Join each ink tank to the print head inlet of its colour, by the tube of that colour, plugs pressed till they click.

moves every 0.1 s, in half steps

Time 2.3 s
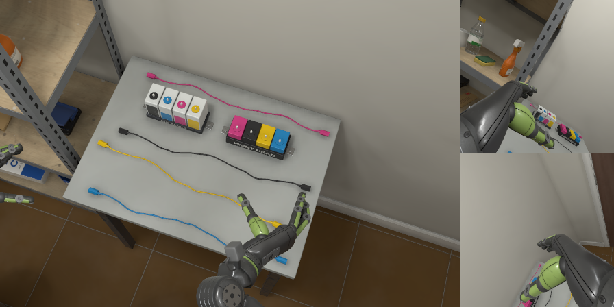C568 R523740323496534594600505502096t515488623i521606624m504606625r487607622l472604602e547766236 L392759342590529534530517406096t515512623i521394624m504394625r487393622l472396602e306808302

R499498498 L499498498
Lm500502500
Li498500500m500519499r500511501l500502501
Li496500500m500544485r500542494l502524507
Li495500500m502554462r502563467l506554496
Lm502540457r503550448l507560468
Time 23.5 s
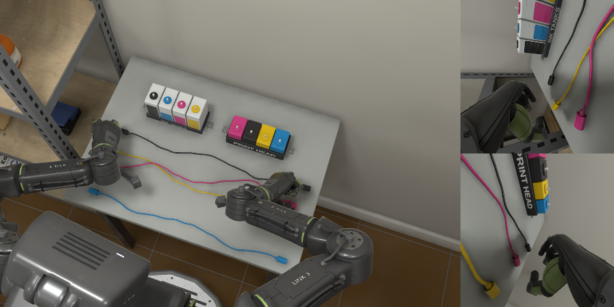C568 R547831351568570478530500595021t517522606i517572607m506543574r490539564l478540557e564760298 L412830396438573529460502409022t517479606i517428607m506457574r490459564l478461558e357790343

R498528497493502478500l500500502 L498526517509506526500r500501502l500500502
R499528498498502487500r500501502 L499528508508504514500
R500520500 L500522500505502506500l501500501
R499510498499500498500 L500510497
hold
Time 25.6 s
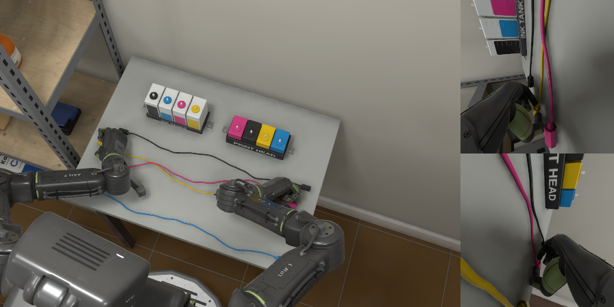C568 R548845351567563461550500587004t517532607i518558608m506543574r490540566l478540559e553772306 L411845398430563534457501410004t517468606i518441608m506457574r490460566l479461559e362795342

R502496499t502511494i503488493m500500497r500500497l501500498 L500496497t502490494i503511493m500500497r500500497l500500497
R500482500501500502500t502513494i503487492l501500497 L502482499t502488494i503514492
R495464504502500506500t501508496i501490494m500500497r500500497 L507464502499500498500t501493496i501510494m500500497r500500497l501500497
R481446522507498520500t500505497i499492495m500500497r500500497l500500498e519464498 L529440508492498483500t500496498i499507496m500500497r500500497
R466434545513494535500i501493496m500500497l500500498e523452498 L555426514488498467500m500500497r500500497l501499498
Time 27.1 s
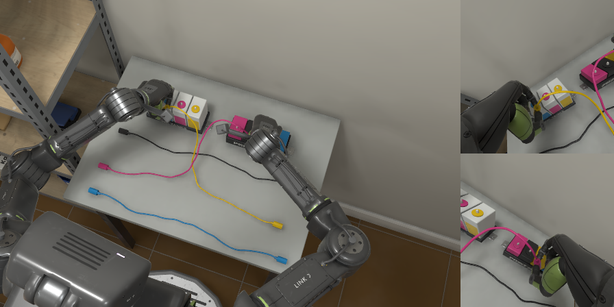C568 R518820390480598500531506595003t518533606i518558608m506545563r490542556l478542551e561762301 L463812410518598495464502407004t518467606i518441608m506455563r490458557l478458551e383792353

R459496558520492550500 L574486519483498450500t501489493i503514491r500498499
R463504550519492546500 L565494517483498453500t501487492i503515490
R473514538516494538500 L548504511485498459500i503516490
R484522522513496530500 L529516506488498467500t501486492
R493522508510498523500 L511520502493500478500
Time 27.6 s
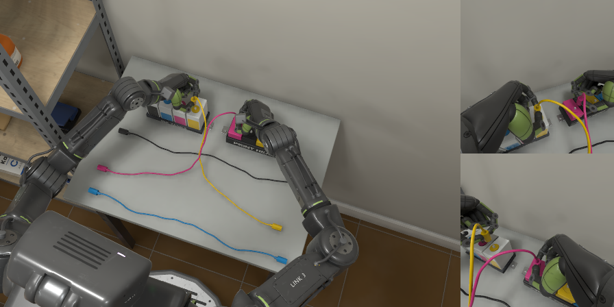C568 R509821404444582512523502597003t518533606i518558608m506545563r490543556l478542551e557771302 L481811414556581481467502406004t518467606i519441608m506455563r490457556l478458551e391796351

R497518500505500514500t500510494i503488492m500500499l500500499 L502516499496500488500t500491495i502512493m500499499
R498510497502500506500t499505496i502492495m500501499r500501499 L498508497498500494500t500495497i501508496r500500499
R498504497501500502500t499504497 Lt500496497
hold
L499498498
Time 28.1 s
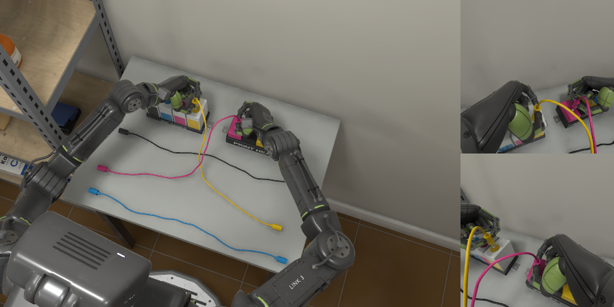C568 R508824404438578514523501597004t517533606i519559608m506546562r490544555l478542550e556774301 L481813414561577480467502406004t518467606i520441608m506454562r490457555l478458551e391798349

hold
hold
hold
R498498497 L499498496
hold
R498498497
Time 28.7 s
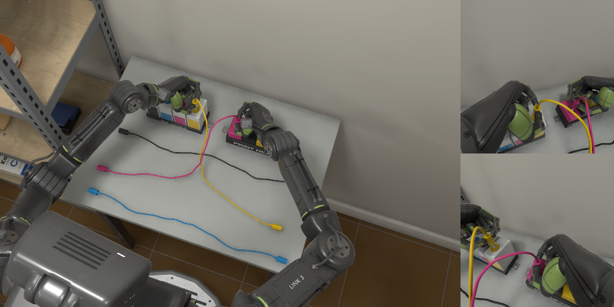C568 R508824404438578514523501597004t517533606i519559608m506546562r490544555l478542550e556774301 L481813414561577480467502406004t518467606i519441608m506454562r490457555l478458551e391798349

L499496498
hold
R498498497502498499500 L499498498502500499500
R496500495503496500500 L497502500502500496500
R496502495 L497506500501502494500
R499502496503498500500 L499506498
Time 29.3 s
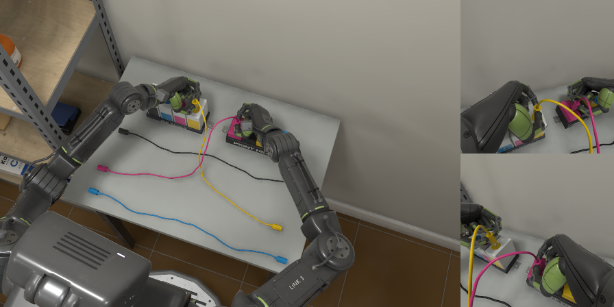C568 R508825403438577513521499598004t517533606i519559608m506546562r490544555l478542550e556775301 L481814414562576480466503406004t518467606i519441608m506454562r490457555l478458551e390799348

R498502497 L499504498
R498504497 L498504497
R498504497 L498504497
R499502498 L499504498
R499500498
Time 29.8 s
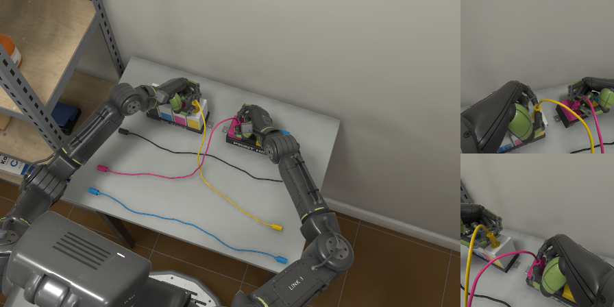C568 R508826403438577514520499598004t517533606i519559608m506546562r490544555l478542550e556776301 L481816414562575480466503406004t518467606i519441608m506454562r490457555l478458551e390799347

hold
hold
R498504497t501508496i501488493m500499501r500499501l500500501 L499504496t501492496i501511493m500501501r500500501
R498506497t502510494i502486491 L499506496t502490494i502514491
R498512494t502512493i504485490 L498510494t502488493i503515490
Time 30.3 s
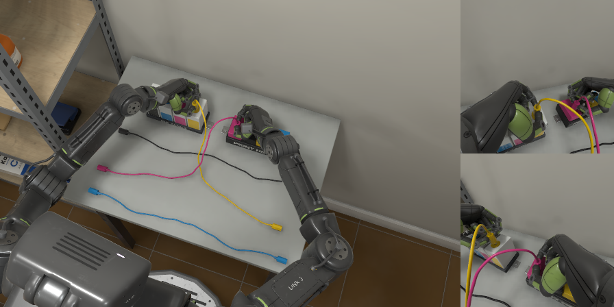C568 R508826403438577514520498598003t519533606i519559608m506545563r490543556l478542551e556776301 L481816414563575480466504406004t519467606i518441608m506455563r490457556l478458551e390800347

R498516494t502515491i504482488 L498516494t501485491i504518488
R497522492t501518489i504480486 L497522492t501482489i505520486
R496526491t500521487i505478484 L498528491t501479486i505522484
R494528489t501523485i506475481 L497534490t502476484i506524482
R494532489t501525483i506473478 L498538487t502474482i507526479
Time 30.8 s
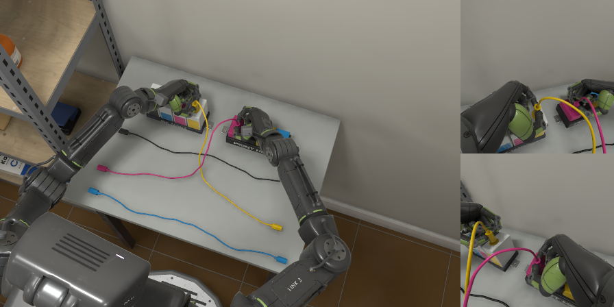C568 R508829403438577515521497598003t521534605i519559608m506545563r490543556l478542551e555778300 L481818414564575481466505406003t520466606i519441607m506455563r490457556l478458551e390800346

R493532488 L498542487i506526480r500500499
R493536488t501525483i506473479e496508501 L498536487
L496538488
R494536489
L497536490
hold
R494534489 L497534490
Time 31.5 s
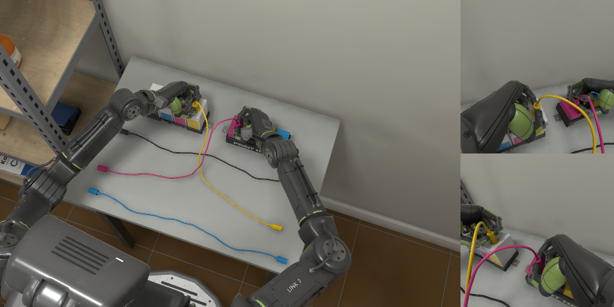C568 R508829403438576516521496598002t521535604i519561607m506545563r490543556l478542551e555778301 L481819414564575482466506406003t520465604i519439606m506455563r490457556l478458551e390801346

R496526491 L498526491495500504500
R496516491497500500500 L497516492497500502500
R497506492 L498506494498500501500
R495500494500500500500 L498498494500500500500
R496496495 L498494494
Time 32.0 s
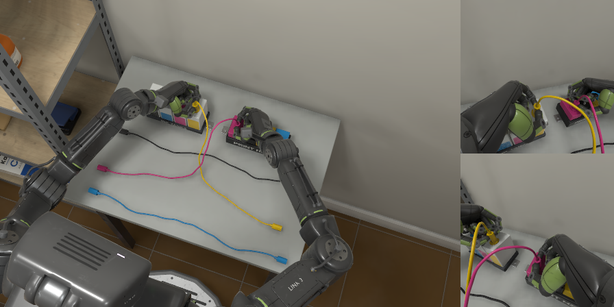C568 R508829403438577516521496598002t520535605i518561607m506545563r490543556l478542551e556777300 L481818414564575482467506406003t520465605i518439607m506455563r490457556l478458551e390801346

R496492495 L498492494500500497500
L499492496
hold
hold
R496496495t500513493i503484491 L499494496t501486492i503516491
Rt500499500i500499500 L499496496t501500500i500501500
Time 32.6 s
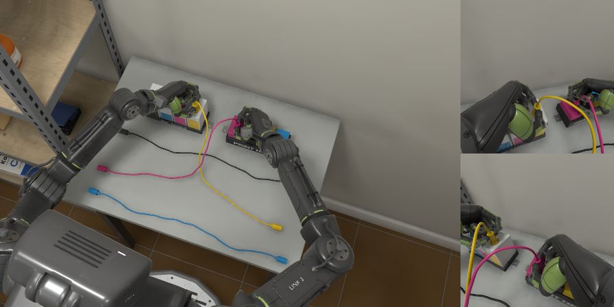C568 R508828403438577516521496598002t520535606i518561608m506545563r490543556l478542551e556777299 L481818414564574482467506406003t520465606i519440608m506455563r490457556l478458551e389802345

R495498496t500498500i500502500 Lt500502500i499498500
R495500496t500495500i499504500 L499498496t500504500i499495499
R498500497t499488500i499510499m500499503r500499502l500500501 Lt498512500i498490499m500501503r500501502l500501501
R500496497t498488502i499512499m500500506r500499504l500500503 L496496498t498512501i499487499m500500506r500503503l500502505
R508484497t497492502i499508500m500500506r500499503l501499504 L488486501t498509501i499493500m500500506r500502506l500501504
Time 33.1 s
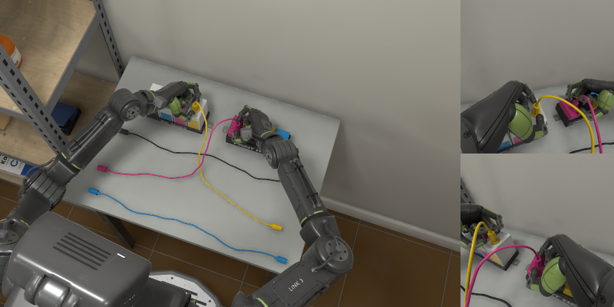C568 R508829402438577516521496598018t519524606i517571608m506544566r490542558l478542552e556777299 L480818413564574482466506406018t519476606i517429607m506456566r490459558l478460552e389802345

R517472492500500497500t498497500i500502500m500500506r500499506l501498506 L478474501501500504500t499503500m500500506r500501504l501502504
R534462479498500487500i500499500m500499505 L462470486505498516500t499501500i500502501m500501505l501501504
R551462465492502473500m500499504r500499505l501499503 L448474464507496530500i500501500r500500502l501501504e456486505
R555474457489502461500t499500500r500500502 L448496444510494540500t499500500i500501500m500500502r500500502
R553490453487502455500m500500501r500500502l500500501 L452518436510492547500r500500502
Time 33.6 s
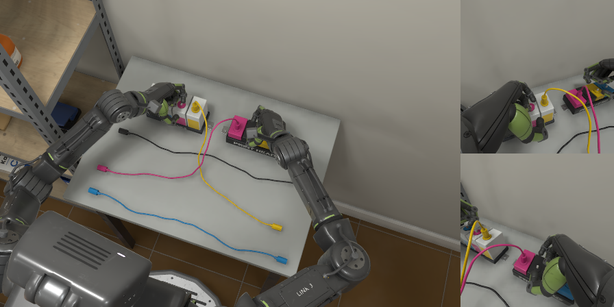C568 R519821396453588513521497598021t517522606i517573608m506543574r490540565l479539559e564769294 L470813407548587488468504405022t517479607i517428607m506457573r490460563l479461559e380799346

R548502454485504454500 L449526441510490550500r500500502
R547506455486504451500 L442522449510488550500r500500502
R545508457486504451500e507478500 L437520455510486550500r500500502
R545510457486504451500e505478504 L432518459511486552500
R544510455486502451500 L427516462511486552500
